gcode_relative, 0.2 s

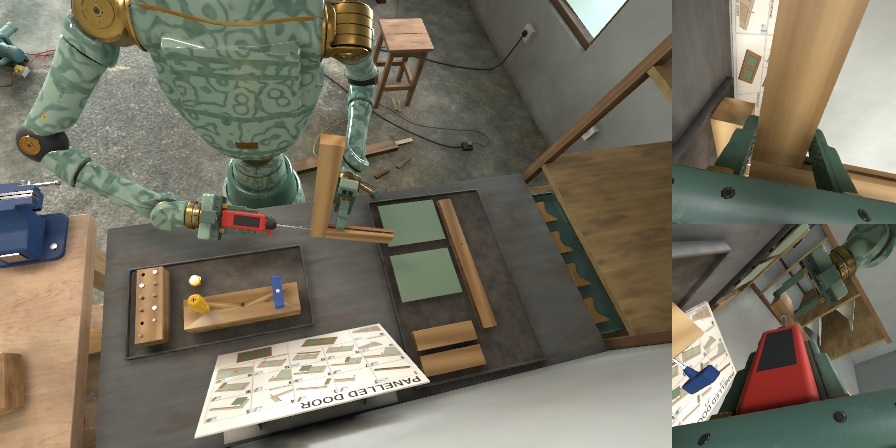R 360 19 142, 13 99 0, -90 12 41, 42. L 379 242 138, 97 -23 -4, 4 -1 100, 49. Base. Camera 747 124 961, -42 12 -90, 5 99 11

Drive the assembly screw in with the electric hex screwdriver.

T1 G91 G1 X-0.4 Y1.1 Z-0.7 A0.0 B0.0 C0.0 S31.8
T2 G91 G1 X0.0 Y0.0 Z0.0 A0.0 B0.0 C0.0 S39.5
